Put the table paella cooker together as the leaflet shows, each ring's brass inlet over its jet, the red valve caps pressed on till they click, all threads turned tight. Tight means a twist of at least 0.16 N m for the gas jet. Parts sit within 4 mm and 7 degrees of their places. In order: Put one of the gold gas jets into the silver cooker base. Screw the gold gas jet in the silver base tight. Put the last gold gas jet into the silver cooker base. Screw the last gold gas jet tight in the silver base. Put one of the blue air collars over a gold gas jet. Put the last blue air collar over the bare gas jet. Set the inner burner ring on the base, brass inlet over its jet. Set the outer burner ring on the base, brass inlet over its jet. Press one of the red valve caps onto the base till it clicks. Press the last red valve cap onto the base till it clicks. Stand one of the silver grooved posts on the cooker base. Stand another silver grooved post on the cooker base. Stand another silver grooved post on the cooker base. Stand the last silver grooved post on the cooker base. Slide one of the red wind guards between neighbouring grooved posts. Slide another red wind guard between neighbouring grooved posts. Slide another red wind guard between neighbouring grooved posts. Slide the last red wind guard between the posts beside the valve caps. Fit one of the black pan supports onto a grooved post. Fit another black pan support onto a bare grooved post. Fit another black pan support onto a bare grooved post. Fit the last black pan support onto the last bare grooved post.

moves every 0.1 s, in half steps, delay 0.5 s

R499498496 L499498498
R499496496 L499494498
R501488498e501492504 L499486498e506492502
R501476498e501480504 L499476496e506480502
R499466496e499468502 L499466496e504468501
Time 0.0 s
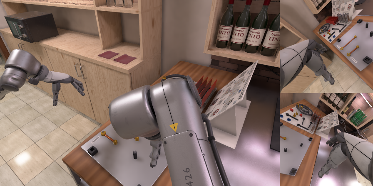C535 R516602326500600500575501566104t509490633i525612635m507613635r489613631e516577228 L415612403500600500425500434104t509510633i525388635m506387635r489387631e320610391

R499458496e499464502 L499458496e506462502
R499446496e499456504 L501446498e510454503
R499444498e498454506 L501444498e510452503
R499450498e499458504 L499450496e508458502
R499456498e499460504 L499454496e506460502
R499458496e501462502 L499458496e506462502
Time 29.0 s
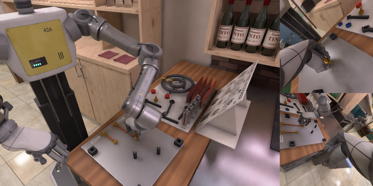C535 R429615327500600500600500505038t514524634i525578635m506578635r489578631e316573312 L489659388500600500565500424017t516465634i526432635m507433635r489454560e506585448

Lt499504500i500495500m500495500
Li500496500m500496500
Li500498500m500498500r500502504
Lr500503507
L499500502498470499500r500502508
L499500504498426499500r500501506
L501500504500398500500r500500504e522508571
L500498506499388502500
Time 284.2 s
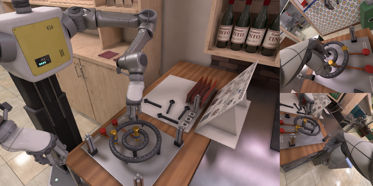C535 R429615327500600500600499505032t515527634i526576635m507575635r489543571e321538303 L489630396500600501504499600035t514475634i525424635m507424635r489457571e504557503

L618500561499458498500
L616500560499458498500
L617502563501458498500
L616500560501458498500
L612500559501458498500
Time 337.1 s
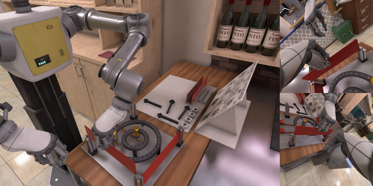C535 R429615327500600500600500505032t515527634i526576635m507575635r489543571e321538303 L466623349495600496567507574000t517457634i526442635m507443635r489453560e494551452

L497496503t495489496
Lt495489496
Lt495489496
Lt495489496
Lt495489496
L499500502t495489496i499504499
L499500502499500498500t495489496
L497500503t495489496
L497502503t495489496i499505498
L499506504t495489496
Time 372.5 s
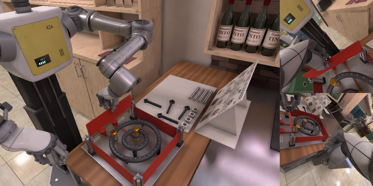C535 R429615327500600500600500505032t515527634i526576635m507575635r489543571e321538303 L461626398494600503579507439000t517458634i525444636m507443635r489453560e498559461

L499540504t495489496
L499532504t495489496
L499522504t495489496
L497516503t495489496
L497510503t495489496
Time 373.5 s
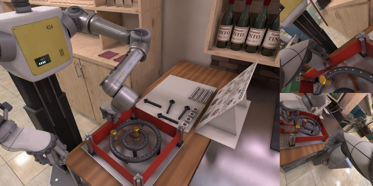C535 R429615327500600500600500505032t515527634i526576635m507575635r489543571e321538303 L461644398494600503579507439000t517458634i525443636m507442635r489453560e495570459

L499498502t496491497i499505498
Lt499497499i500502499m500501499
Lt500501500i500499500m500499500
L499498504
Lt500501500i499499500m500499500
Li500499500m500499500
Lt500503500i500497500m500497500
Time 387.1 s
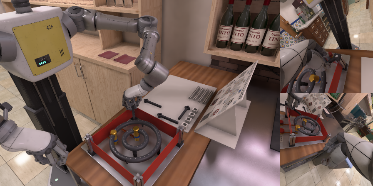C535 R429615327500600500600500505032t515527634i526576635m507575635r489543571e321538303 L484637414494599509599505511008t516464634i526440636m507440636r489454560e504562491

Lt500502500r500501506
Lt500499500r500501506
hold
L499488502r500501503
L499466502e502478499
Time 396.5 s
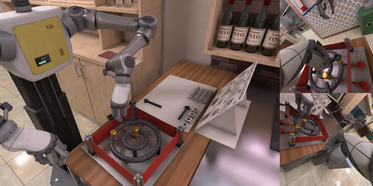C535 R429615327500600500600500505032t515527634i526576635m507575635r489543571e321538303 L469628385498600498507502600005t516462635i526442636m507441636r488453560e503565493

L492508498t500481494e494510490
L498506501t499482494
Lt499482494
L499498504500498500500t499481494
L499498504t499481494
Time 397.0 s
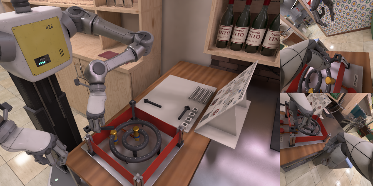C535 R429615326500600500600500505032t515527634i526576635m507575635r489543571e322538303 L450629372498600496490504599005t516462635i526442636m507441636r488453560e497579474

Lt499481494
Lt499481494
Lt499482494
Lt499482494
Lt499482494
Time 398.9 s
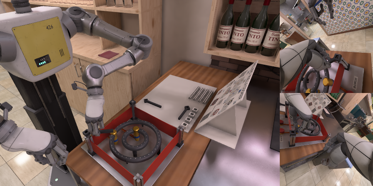C535 R429615327500600500600500505032t515527634i526576635m507575635r489543571e321538303 L449632371500600496486504599005t516463635i526442636m507441636r488453560e496582472

Lt499482494
Lt498482494
L498500501501500498500t498482494
L498504501501500496500t498482494
L498506501t498482494
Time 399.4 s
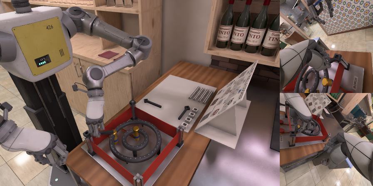C535 R429615327500600500600500505032t515527634i526576635m507575635r489543571e321538303 L449634371500600496487504599005t516463635i525442635m507441636r488453560e495583473

L499506504t498482494
L499506504501500502500t498482494
L501504504500500506500t498482494
L501502502500500508500t498482494
L501502502498500508500t498482494
L501500502498500506500t498482494
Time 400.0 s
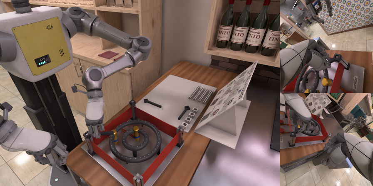C535 R429615327500600500600500505032t515527634i526576635m507575635r489543571e321538303 L449635371502600497487504599005t516463635i525442635m507441636r488453560e495583472

L501498504499500504500t498482494
Lt498482494
Lt498482494
L499498502t498482494
Lt498482494
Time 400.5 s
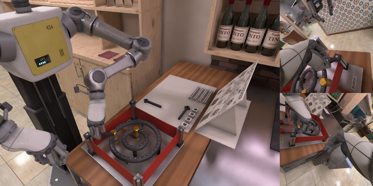C535 R429615327500600500600500505032t515527634i526576635m507575635r489543571e321538303 L449637371496600496486503599005t516463635i525442635m507441636r488453560e495585473

Lt498486496i498508497m500505498
Lt499495499i499503499m500502499
Lt500501500i500499500m500499500
hold
Li500499500m500499500
Lt500500499i500499500m500499500
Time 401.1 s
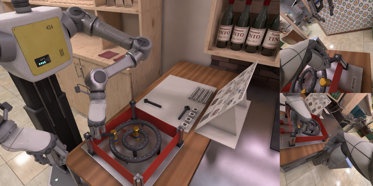C535 R429615327500600500600500505032t515527634i526576635m507575635r489543571e321538303 L449637371495600496486503599005t516463635i525442635m507441636r488453560e495585474

Lt500503500i500497500m500497500
Lt499505499i500493499m500493499r500501503
Lt499506499i500491500m500491499r501503506
Lt500502499r501503507
Lm500497500r500502507
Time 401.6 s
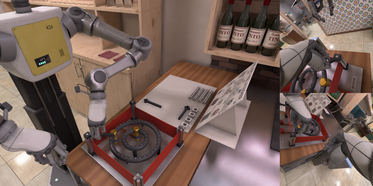C535 R429615327500600500600500505032t515527634i526576635m507575635r489543571e321538303 L449637371495600496486503599009t516465636i525440636m507439636r488453560e495585474

hold
L499496504t500499500r500500503
L499478504
L500456506
L512440522500504500500e523446515
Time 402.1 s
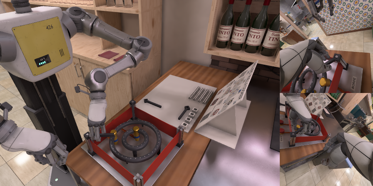C535 R429615327500600500600500505032t515527634i526576635m507575635r489543571e321538303 L449637371495600496486503599024t515470634i525431635m507430635r489456567e495585474

L529442546500510500500
L550460574501518498500
L565482600502524499500
L573496610502528499500
L574498613502528499500e513424629
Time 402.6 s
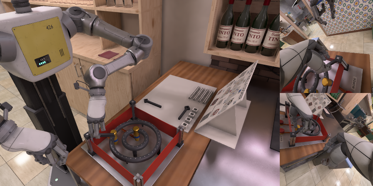C535 R429615327500600500600500505032t515527634i526576635m507575635r489543571e321538303 L450631371495600496486503599023t515469634i525431636m507430635r489457571e496582474

L573498610502528499500e503418619
L573498610502528501500e494410609
L575500611502528501500e488404601
L575500611501526498500e480404586
L575504611501526498500
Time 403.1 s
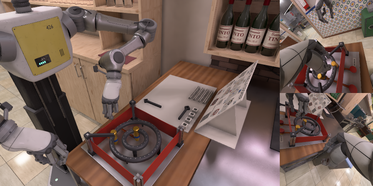C535 R429615327500600500600500505032t515527634i526576635m507575635r489543571e321538303 L464625392497600498505503600023t515469634i525430636m507430635r489457571e503568496

L573512608502526499500
L569538603502524499500
L563562593502524499500
L558580589502522499500
L557582585502522499500
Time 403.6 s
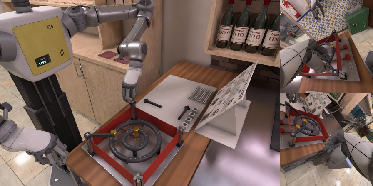C535 R429615327500600500600500505032t515527634i526576635m507575635r489543571e321538303 L483625420498600498529502596023t515469634i525430636m507430635r489457571e501546524

L552580579501520498500
L544572571501518498500
L531562551501512498500e501536498
L518552530502508499500
L508536515
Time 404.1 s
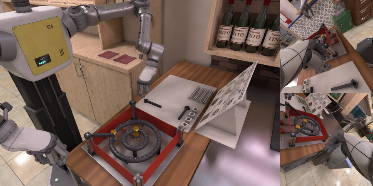C535 R429615327500600500600500505032t515527634i526576635m507575635r489543571e321538303 L499638444499600499548501588023t515469634i525430636m507430635r489457571e496542537

L502524507
L499510502
L498506501
hold
hold
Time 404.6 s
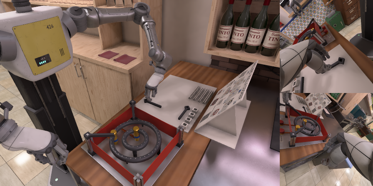C535 R429615327500600500600500505032t515527634i526576635m507575635r489543571e321538303 L508655457500600499558501581023t515469634i525430636m507430635r489457571e495553540

hold
hold
hold
L498498499
hold
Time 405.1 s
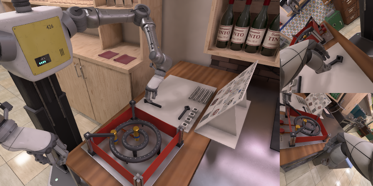C535 R429615327500600500600500505032t515527634i526576635m507575635r489543571e321538303 L509657457500600500558500581023t515469634i525430636m507430635r489457571e495556539

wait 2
L498516501
L496532501
L496534501
L498524501
L498514501
L499506502
hold
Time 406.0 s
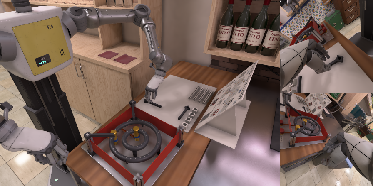C535 R429615327500600500600500505032t515527634i526576635m507575635r489543571e321538303 L509658457500600500558500581023t515469634i525430636m507430635r489457571e495556539

hold
hold
Lt500499500i500502500m500502500
Lt501496500i500505500m500505500
Li500506500
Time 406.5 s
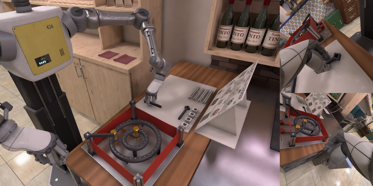C535 R429615327500600500600500505032t515527634i526576635m507575635r489543571e321538303 L508664457500600500558500581023t515469634i525430636m507430635r489457571e495560537

Lt501496500i500507499m500505500
Lt501496500i500508499m500505500
L499502504i499507499m500505500
Lt501496500i499506500m500505500
Lt500499500i500501500m500501500
Lt500494498i499503498m499503498
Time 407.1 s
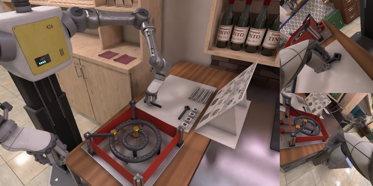C535 R429615327500600500600500505032t515527634i526576635m507575635r489543571e321538303 L508664457500600500558500581017t516466634i526432636m507434635r489457571e495560537

Lt501488496i499505497m499505497r500500497
Lt501484494i498507497m499507496
Lt501485495r500500497
Lt501485495i499507498r500500497
Lt501486496r500500497
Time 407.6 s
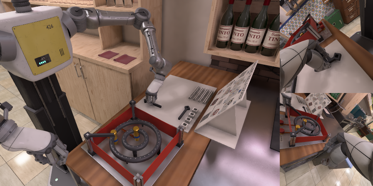C535 R429615327500600500600500505032t515527634i526576635m507575635r489543571e321538303 L508664457500600500558500581008t516463635i526439636m507439636r489457571e495560537

Lt501486495r500500497
L496496501t501485495r500499497
L496478501t501485495r500499497
L498456501t500486495r500499497e500470506
L499436498498498499500t500486495r500499498e499456510
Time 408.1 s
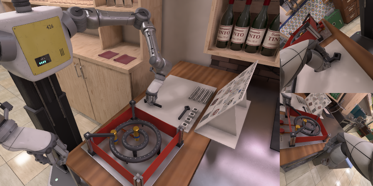C535 R429615327500600500600500505032t515527634i526576635m507575635r489543571e321538303 L509664457500600500558500581006t517462634i525440635m506440635r489457566e495560537

L494426490498494499500t500486495
L491420464500480500500t500486495r500498499
L489416435502464501500t500486495
L488416411500452500500t500486495
L486418404500448500500t500486495
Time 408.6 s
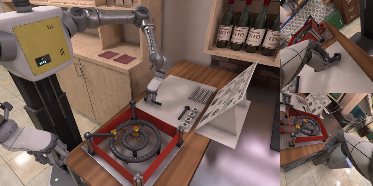C535 R429615327500600500600500505032t515527634i526576635m507575635r489543571e321538303 L508659457500600500558500581005t517461634i526440635m506440635r489455562e495558538

L482426401498446499500t500486495
L480434401498446499500t500486495e513514468
L479446398498444499500t500486495e517554469
Re507502498 L481454391496438499500t499486495e521576448
L483462383496434499500t499486495e526578416
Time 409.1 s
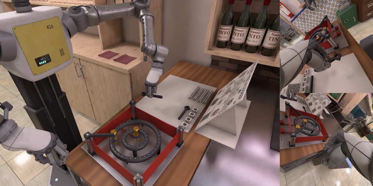C535 R429615327500600500600500505032t515527634i526576635m507575635r489543571e321538303 L507639443500600501534499594005t517461634i526440635m506440635r489453560e495544538

L483474379496432499500t499486495m500506498e526576395
L481482376497432497500t499486495
L481488376499434498500t499486495
L481492378499434498500t499486495
L480496380499432498500t499486495e487538328
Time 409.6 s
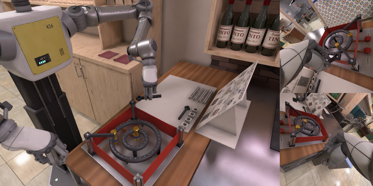C535 R429615327500600500600500505032t515527634i526576635m507575635r489543571e321537303 L502624416500600501484499599005t517461634i526440635m506440635r489453560e500547528

L480498380499432498500t499486495e471528323
L482498381501434498500t499486495e456522325
L480498380501434498500t499486495e440510325
L480498382501432498500t499486495e423496324
L481496384501434496500t499486495e404494331
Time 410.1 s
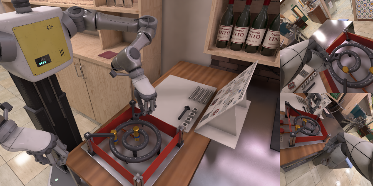C535 R429615327500600500600500505032t515527634i526576635m507575635r489543571e321538303 L498621385499600500432500573005t517461634i526440635m507440635r489453560e504563495

L482498387501436498500t499486495e385498341
L484512410501448498500t498486495
L487536444499464498500t498487495
L494546476499482496500t498487495e441512452
L499538496499494498500t498487495e470502473
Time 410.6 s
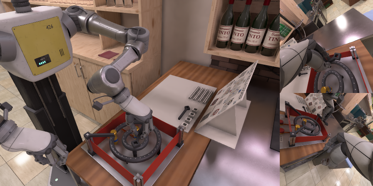C535 R429615326500600500600500505032t515527634i526576635m507575635r489543571e321538303 L494621354499600500403499523005t517461634i526440635m507440635r489453560e492566452

L501522504t498486496e487494486
L498512506t498487496e493496494
Lt498486496e494492492
L497500503t498486495
Lt498486495e494494492
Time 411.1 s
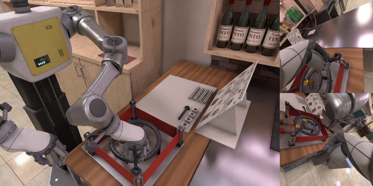C535 R429615326500600500600500505032t515527634i526576635m507575635r489543571e322538303 L492628336500600500401500490006t517461633i526440635m507440635r489453560e470568424

Lt498487495
Lt498487495
Lt498487495
Lt498487495
Lt498487496
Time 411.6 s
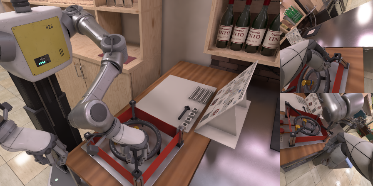C535 R429615326500600500600500505032t515527634i526576635m507575635r489543571e322538303 L492631336500600500400500490005t517461634i526440635m507440635r489453560e469566423

Lt498487496m500507497
Lt498487496
Lt498486495
L498496506t498486495
Lt497486495
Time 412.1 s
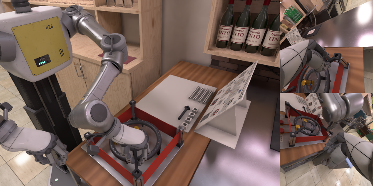C535 R429615327500600500600500505032t515527634i526576635m507575635r489543571e322538303 L492631336500600500401500490006t517461633i526440635m507440635r489453560e469565423

L500496506t497487495
Lt497487495
Lt497487496
Lt497487496
L498498506501498498500t497487496e491494489
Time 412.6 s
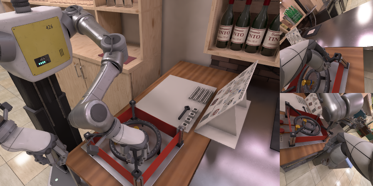C535 R429615327500600500600500505032t515527634i526576635m507575635r489543571e322538303 L492631336500600500400500490005t517461634i526440635m508440635r489453560e469565423

L498500506502498494500t497486496e487488486
L498498506502500492500t497486495e487488486
L499498504502500492500t497486495e486492490
L498498506502500494500t497486495e487498486
L498498506502500494500t497487495e488500490
